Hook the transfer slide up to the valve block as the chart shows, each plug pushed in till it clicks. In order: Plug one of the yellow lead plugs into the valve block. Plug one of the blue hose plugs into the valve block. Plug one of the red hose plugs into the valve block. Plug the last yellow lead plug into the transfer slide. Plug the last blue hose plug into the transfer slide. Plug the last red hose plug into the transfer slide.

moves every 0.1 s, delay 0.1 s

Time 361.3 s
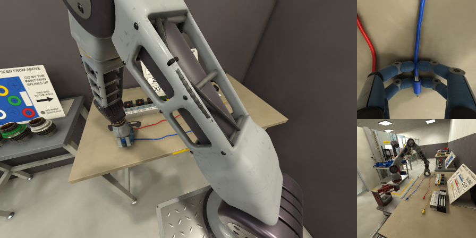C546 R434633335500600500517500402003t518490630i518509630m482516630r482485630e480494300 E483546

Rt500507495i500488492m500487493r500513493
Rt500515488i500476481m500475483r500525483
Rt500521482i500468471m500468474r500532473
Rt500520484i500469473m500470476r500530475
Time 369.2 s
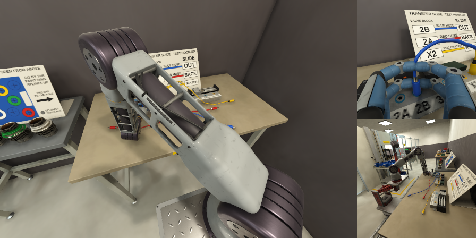C546 R444613397503500600600505497000t519494629i518505627m482511627r482487629e466522316 E483546

R500498500r500532475
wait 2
R500500500t499516487i500475480m500474482r500529479
R500501500t499505494i500489492m500486492r500517490
Rt500491500i500509501m500503501r500499499
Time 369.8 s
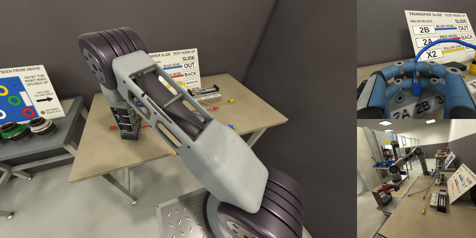C546 R444613397503499600600505497000t519494629i518505627m482511627r482487629e466523316 E483546

R500501500t500486502i500516503m500510503r500492502
Rt500486502i500517503m500511503r500491502
Rm500510503r500492502
Rt500497500i500505501m500504501r500497500
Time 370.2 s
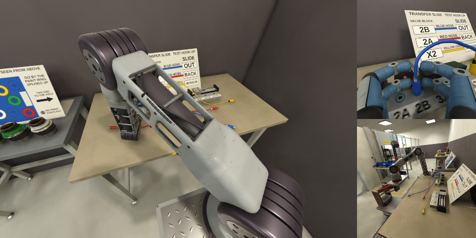C546 R444613397503499600600505497020t518481631i518517630m482518630r482481630e465523316 E483546

R500500498m500501500
R500499488t500502500i500499500m500498500r500501500
R499496476499501500500t500501500r500501500
R499489468498504501500i500499500m500499500
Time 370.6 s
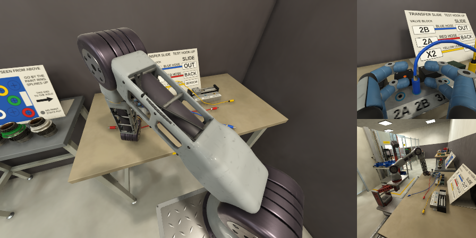C546 R444613395503500600600504497028t518478631i518522631m482522631r482478630e465522314 E483546

R499483466496508502500
R499480472495512505500
R498481479494514507500
R494485485493515509500
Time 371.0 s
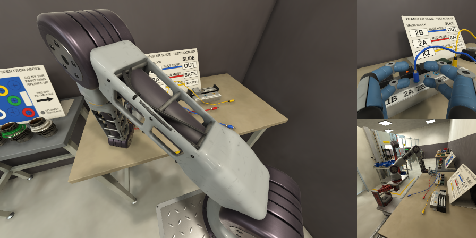C546 R444608383510504599599507490027t518479631i518521631m482521631r482479631e463514303 E483546

R490490487492514510500
R488495490492513511500
R488496491492512512500
R489497492492512512500
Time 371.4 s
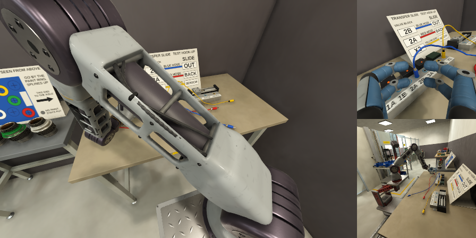C546 R441602375531519593592519466026t518479631i518521631m482521631r482479631e463508295 E483546

R490498493491512512500
R489500494491511512500
R490500494491510512500
R490501495491510512500
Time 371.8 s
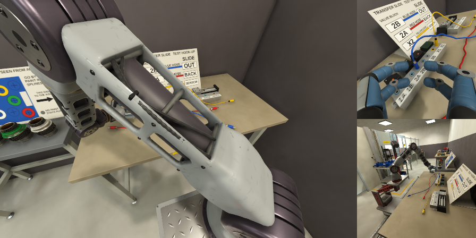C546 R437602372542536583580530447026t518479631i518521631m482521631r482479631e464505293 E483546

R491500495490510513500
R490501495490509513500
R490501495490509513500
R490502496490509512500
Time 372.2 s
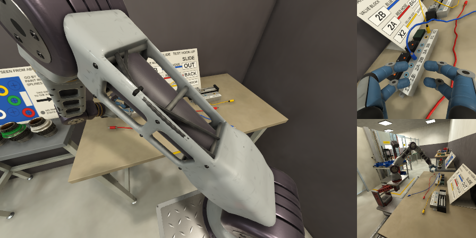C546 R432603369544555571565535432026t518479631i518521631m482521631r482479631e466503293 E483546

R490502496490509513500
R490503495490509513500
R490502494490508513500
R490503495490508513500
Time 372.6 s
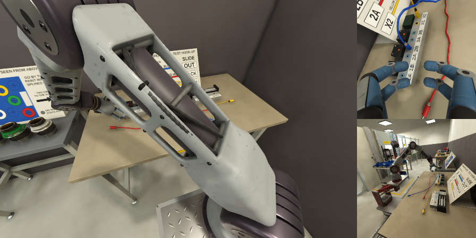C546 R428605366541573555548535419026t518479631i518521631m482521631r482479631e469501295 E483546

R489503495489508513500
R488503494489508513500
R488503494490508513500
R487505494490508513500
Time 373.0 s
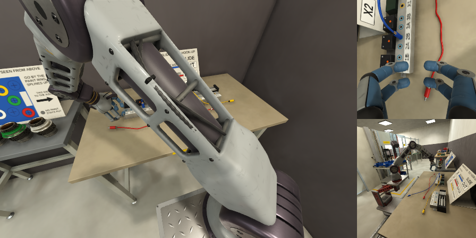C546 R423606364532585541533530411026t518479631i518521631m482521631r482479631e472500297 E483546

R487506493489508513500
R487508493489508513500
R486510493489509513500
R487514493489509512500
